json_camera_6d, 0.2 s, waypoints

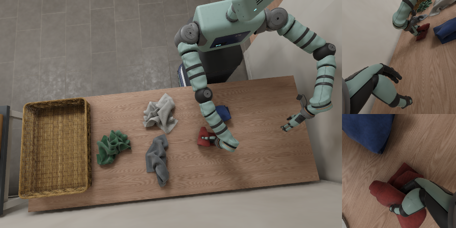R 202 149 1138, -86 -11 49, 45 28 85, 11, tips 12 24 105, 18 47 105, 4 49 105. L 642 52 1037, 1 20 98, 61 -78 15, 46, tips 13 -10 105, 18 -69 106, 3 -69 106. Base. Camera 1186, -1 -20 -98
{"right": {"position": [0.202, 0.149, 1.138], "rotation": [0.232, -0.954, 0.189, 0.446, 0.277, 0.851], "gripper": 0.011, "thumb": [0.012, 0.024, 0.105], "index": [0.018, 0.047, 0.105], "middle": [0.004, 0.049, 0.105]}, "left": {"position": [0.642, 0.052, 1.037], "rotation": [-0.793, -0.595, 0.129, 0.609, -0.779, 0.148], "gripper": 0.046, "thumb": [0.013, -0.010, 0.105], "index": [0.018, -0.069, 0.106], "middle": [0.003, -0.069, 0.106]}, "base": [0.000, 0.000, 0.000]}

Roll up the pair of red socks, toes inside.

{"right": {"position": [0.202, 0.149, 1.138], "rotation": [0.232, -0.955, 0.184, 0.460, 0.275, 0.844], "gripper": 0.000, "thumb": [0.014, 0.038, 0.101], "index": [0.017, 0.040, 0.103], "middle": [0.004, 0.046, 0.104]}, "left": {"position": [0.642, 0.052, 1.037], "rotation": [-0.793, -0.595, 0.129, 0.609, -0.779, 0.148], "gripper": 0.046, "thumb": [0.013, -0.010, 0.104], "index": [0.018, -0.069, 0.106], "middle": [0.003, -0.069, 0.105]}, "base": [0.000, 0.000, 0.000]}
